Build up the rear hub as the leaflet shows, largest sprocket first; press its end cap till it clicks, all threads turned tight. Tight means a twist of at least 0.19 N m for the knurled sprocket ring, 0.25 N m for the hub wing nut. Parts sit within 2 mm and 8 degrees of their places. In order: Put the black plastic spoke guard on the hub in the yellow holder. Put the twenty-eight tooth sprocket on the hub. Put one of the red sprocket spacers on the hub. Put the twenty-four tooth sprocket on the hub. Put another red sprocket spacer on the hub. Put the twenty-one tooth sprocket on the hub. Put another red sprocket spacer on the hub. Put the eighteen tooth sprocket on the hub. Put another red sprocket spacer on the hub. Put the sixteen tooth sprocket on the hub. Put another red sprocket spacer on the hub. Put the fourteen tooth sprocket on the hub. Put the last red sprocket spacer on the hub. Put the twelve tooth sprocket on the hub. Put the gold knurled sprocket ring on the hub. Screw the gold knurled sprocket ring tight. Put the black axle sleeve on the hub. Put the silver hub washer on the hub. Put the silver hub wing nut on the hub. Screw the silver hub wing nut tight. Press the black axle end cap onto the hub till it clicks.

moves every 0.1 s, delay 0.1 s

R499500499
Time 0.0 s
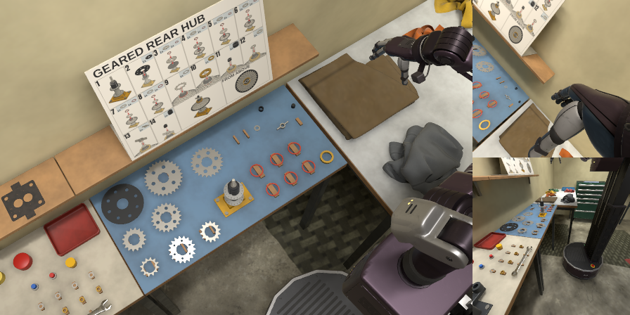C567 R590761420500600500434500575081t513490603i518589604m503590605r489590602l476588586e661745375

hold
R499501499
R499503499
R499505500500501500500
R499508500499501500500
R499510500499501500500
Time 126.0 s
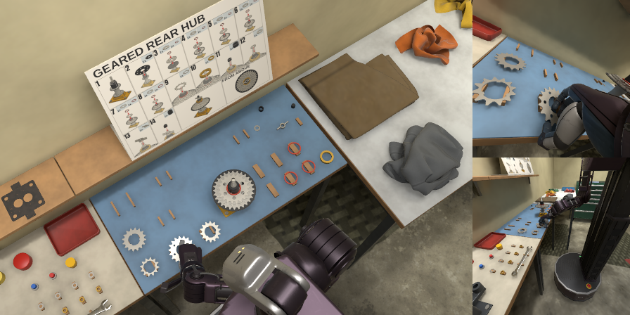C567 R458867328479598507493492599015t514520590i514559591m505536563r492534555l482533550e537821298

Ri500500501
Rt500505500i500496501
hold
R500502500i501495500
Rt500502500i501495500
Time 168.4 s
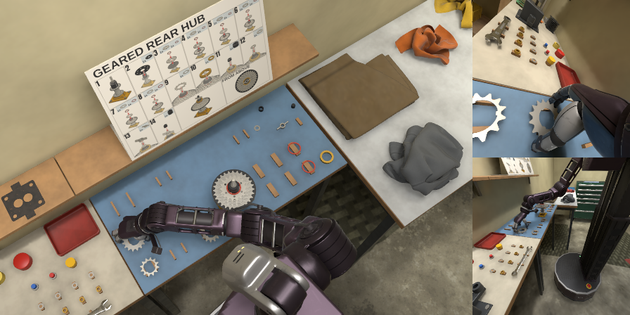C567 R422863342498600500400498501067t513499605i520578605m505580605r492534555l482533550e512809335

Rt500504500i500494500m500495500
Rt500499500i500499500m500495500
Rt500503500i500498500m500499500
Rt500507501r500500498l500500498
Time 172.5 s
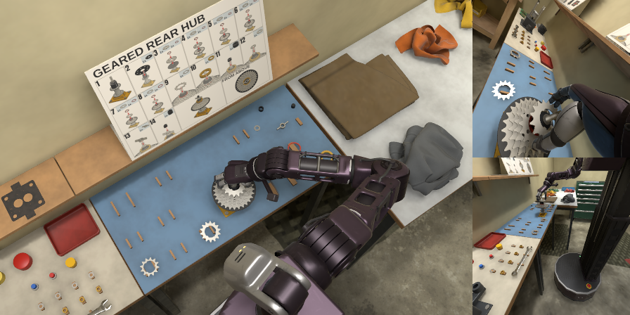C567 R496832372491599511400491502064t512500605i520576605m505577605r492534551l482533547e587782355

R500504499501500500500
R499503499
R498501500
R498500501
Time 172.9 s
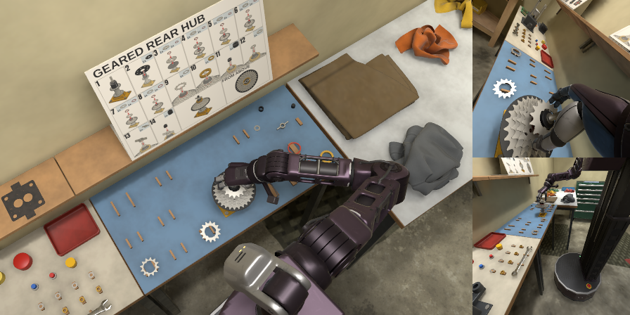C567 R496833372491599513400491502064t512500605i520576605m505577605r492534551l482533547e587783354

R498500501499500499500
R499500500498500499500
R499502499
R500503499i501496501
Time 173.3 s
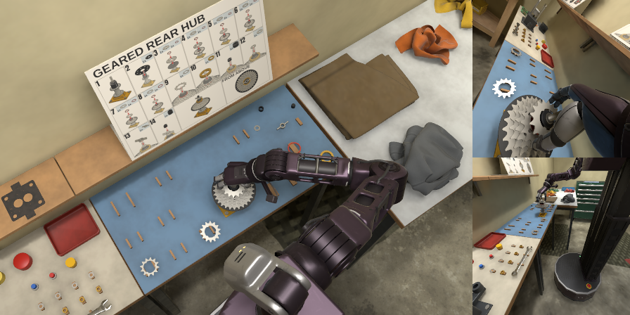C567 R496834372492599511400492502064t512500605i520576605m505577605r492534551l482533547e586783354

R500503499
R500503499
R499503499499500499500
R499502499498500499500
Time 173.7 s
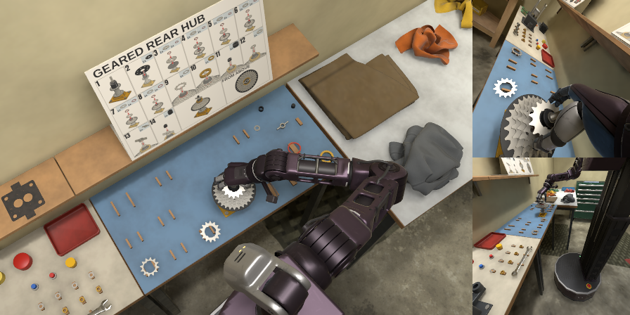C567 R496835372492599511400492502063t512501605i521576606m505576605r492534551l482533547e586783354

R498501500497500498500
R498501501497500497500
R499504501496500497500t501504500i499497500
R499505500495500497500t501503500i499498500
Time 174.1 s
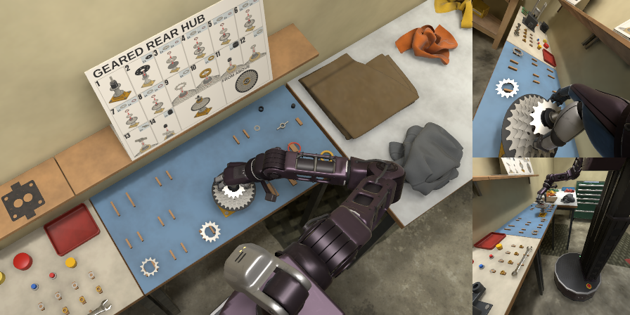C567 R496836372495600507400495502061t512501605i521575606m505575605r492534551l482533547e585784355

R499504499t500501500i499500500
R499502500499500499500t499498500i501502500m500501500
Rt499496500i501504500m500504500
Rt499494500i501506500m500506500
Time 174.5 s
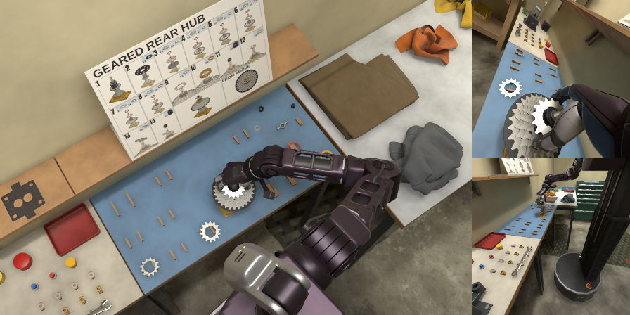C567 R496837372497600503400497502061t513501605i521575606m505575605r492534551l482533547e583784356

Rt500493500i500507500m500509500r500500502l500500501
Rt501497500i499505500r500499502
Rr500499502l500499502
Ri499501500m500501500r500500502l500500501
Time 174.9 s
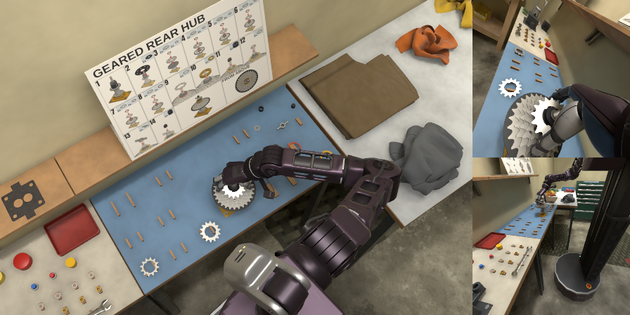C567 R496837372497600503400497502077t512494604i521583606m505584605r492534553l482533547e583784356

Rr500500502l500500501
Rl500500501
Rl500500501
Rl500500501
R499499499500501500500
R499494499501505502500
R499490499503510503500
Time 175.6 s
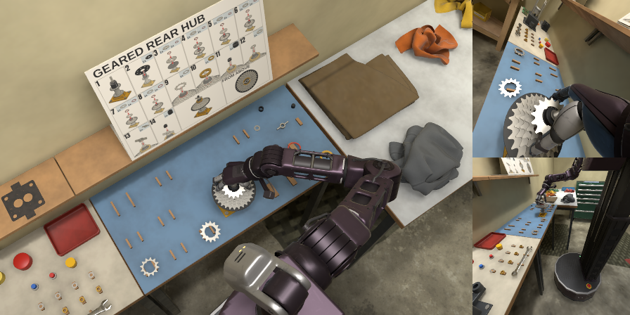C567 R496837372497600502400497503077t513495605i520584606m505585605r492534555l482533550e583784356

R500488498504513504500
R500488498504514504500
R500488498504514504500
R500489498504514505500t500505500i500495500m500494500
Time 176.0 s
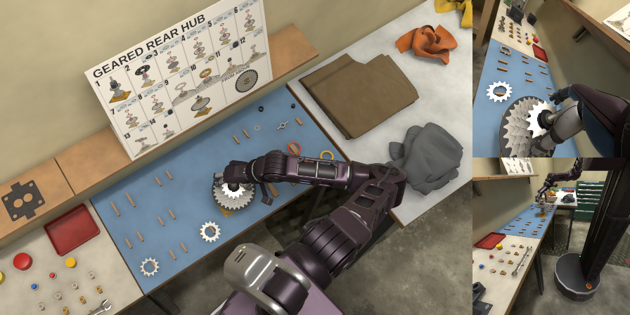C567 R496832372492599509403491521077t513495605i520584606m505585605r492534555l482533550e587787351

R503492495505514505500t500511500i500489500m500488500
R505496493504513504500t500510500i500490500m500488500
R504501495503508503500t500509500i500491500m500488500
R501505498t500508500i500492500m500495500
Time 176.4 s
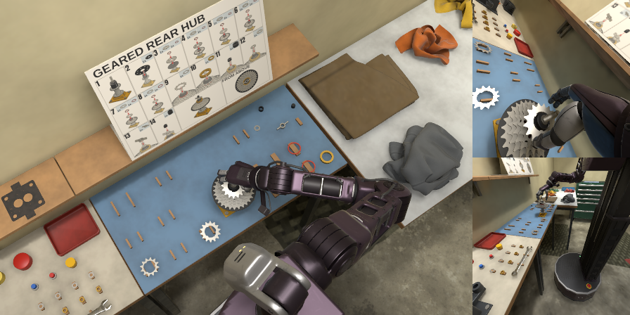C567 R497829371489598516409483537058t513504605i520575606m505574605r492534555l482533550e589791343

R499507500t500503500i500497500m500495500
R498507500500500499500t500502500i500497500
R498505499t500502500m500498500
R499504499t500506499i499496499m500497499
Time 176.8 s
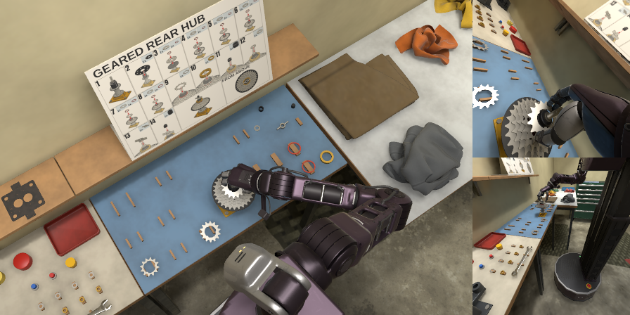C567 R497832371488598517410482539045t513510605i520568606m505567605r492534555l482533550e589793341

R498503501500500500500t501517497i499491498m500492498r500500498l500500498
R497502503t500500499i500500499m500501500r500500501l501500500
R496500504i501503500m500503501r500500501l500500501
R495500505t499498500m500505501
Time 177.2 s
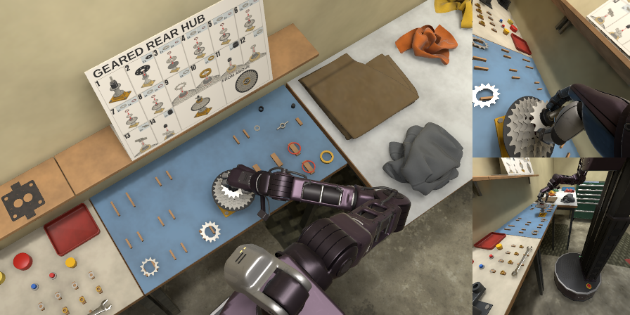C567 R497833371488598517410482540036t513514604i519562604m505563604r492533554l482533549e588794341

R496500504m500502500
R497500503
R497500502t499504500m500499500
R497500502499500500500t500506500i499499500m500498500
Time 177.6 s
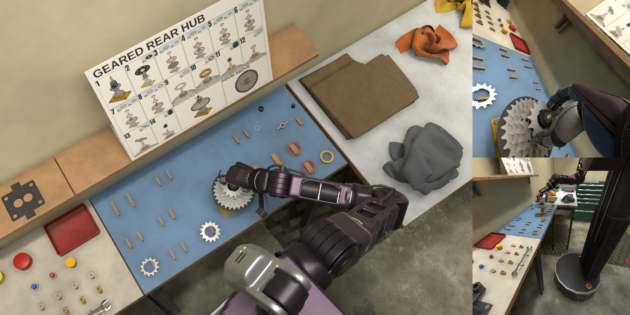C567 R496833372488598517410482540046t513508604i520566605m505567605r492534556l482533550e587794342

R497500502495500497500t500512499i499496500m500496499r500500498l501500498
R497500501491500494500t501519498i499493500m500494499
R498501501490500493500t502523496i499492499m500493498r500500497
R498502500491501495500t501504500i501504500m500503501r500500501l500500501
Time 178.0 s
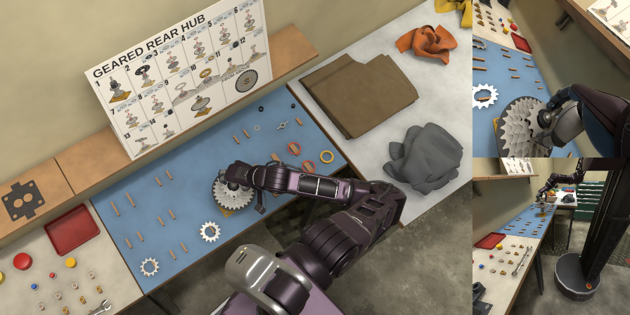C567 R496833373492599510409489541041t512509604i519563605m505563604r492534554l482533549e586793345

R497502500494508498500t501503500
R497502500497513500500i501507501
R498502499499509500500t502504500
Rt504505500i500501500m500503500
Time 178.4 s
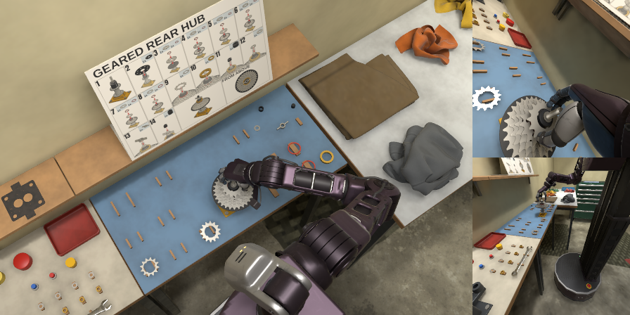C567 R496833373497600502413496550043t510509604i520566605m505565605r492533555l482533550e583794346

Ri500499500
R499500500t505505500
Rt504506500m500501501
Rt504506500i499499500
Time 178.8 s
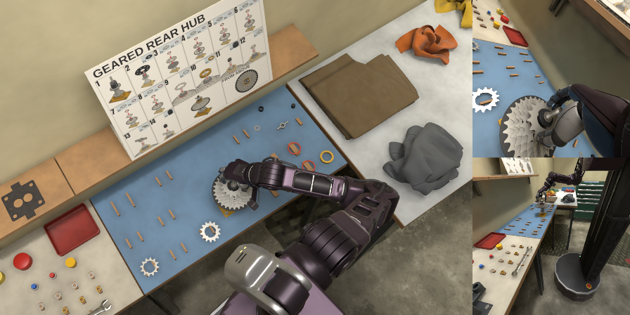C567 R496833373497600502415497552044t512510604i520567605m505567605r492534555l482533550e583795346

Rm500499500
Rt503507500
Rt502507500
hold
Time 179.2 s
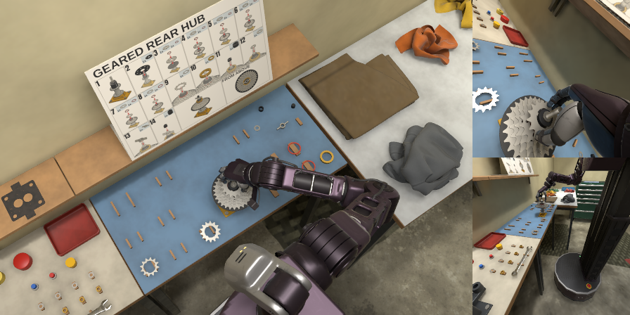C567 R496833373497600502415497552044t514511605i519566605m505567605r492534555l482533550e583795346

R498498499
R498495499500499500500
R497494500500494500500t501507499
R498496500500488500500t499503499i500497500m500497500
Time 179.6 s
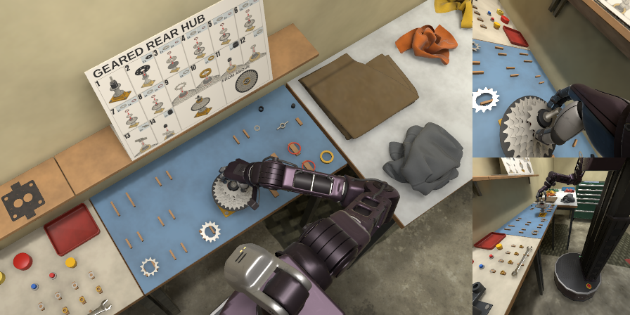C567 R496832373497600502414497551040t514514605i519566605m505567605r492534555l482533550e583794346

R499498500500484500500t498504500
R499499499501484501500t498497500
R499501499501487501500
R499503499500490500500
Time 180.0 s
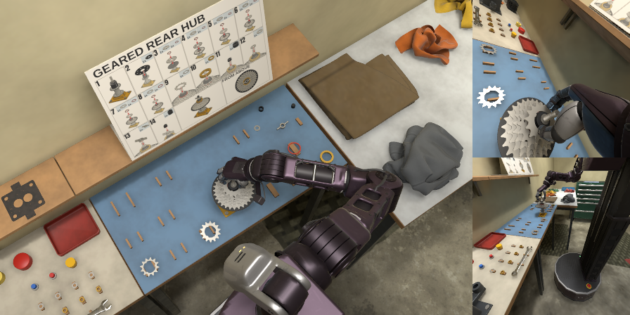C567 R496831373496600502406496533033t513518604i519564605m505564605r492534555l482533550e584789351

R499504500
R499505499500498500500
R499505499
R499504499
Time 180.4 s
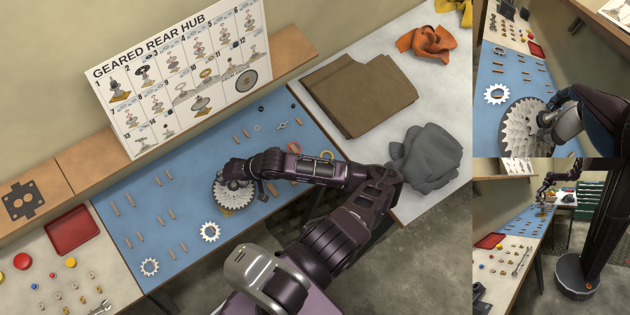C567 R495833373496600501403496525036t513515604i519564605m505564605r492534555l482533550e585787353

R500504499500504500500
R500504499499509500500i501501500
R500504499499513499500t500501501
R499504499500516499500
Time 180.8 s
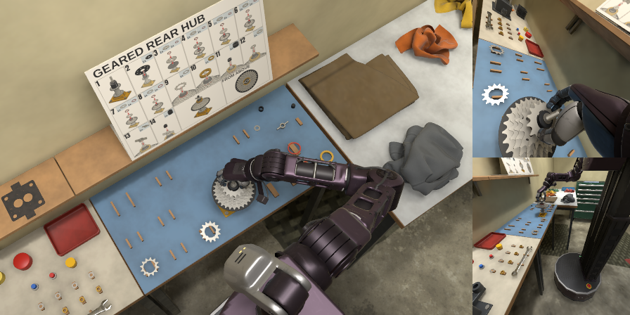C567 R495833373496600502405495530036t511515604i520563605m506564605r492534555l482533550e585788351

R499504499500518500500t502500501
R500504499500518500500m499501501
R499500500500518500500t501500500
R499499499500517500500
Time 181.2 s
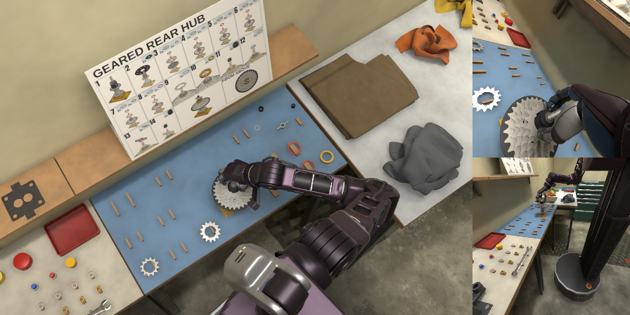C567 R496834373497600502414496551037t513515605i520564605m505564605r492534555l482533550e583795345

R499498499500511500500
R499497499m501500500
R499497500501501500500
hold
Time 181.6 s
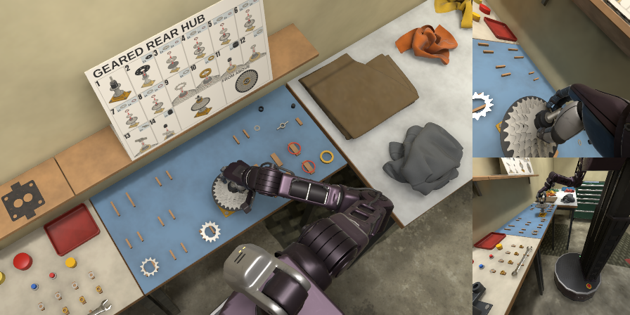C567 R496833373497600502424496564037t513515605i520564605m505564606r492534555l482533550e580800342

hold
hold
R500493499500497499500t500493500i500507500m500507500
R503487501500495499500
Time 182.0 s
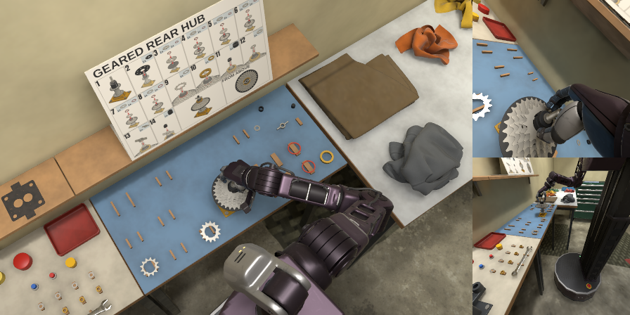C567 R496833373497600503424496564037t513515605i520565605m506565606r492534555l482533550e580800342

R510487505500494500500
R519493509499494500500
R531497513500493500500
R540500518500492499500
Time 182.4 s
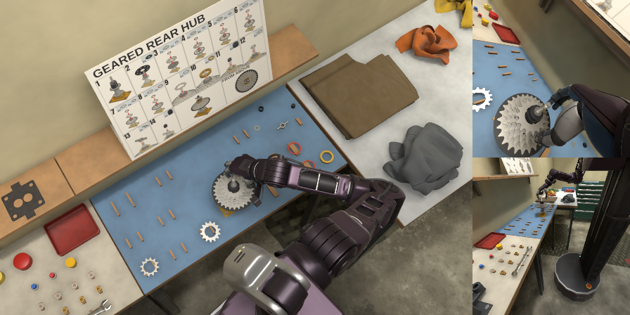C567 R502828375497600502418496557050t513508605i520571605m506571606r492534555l482533550e586793345

R546504520500491499500
R548507522499490500500e530442504
R548511522499490500500
R546515522500490499500e511463503
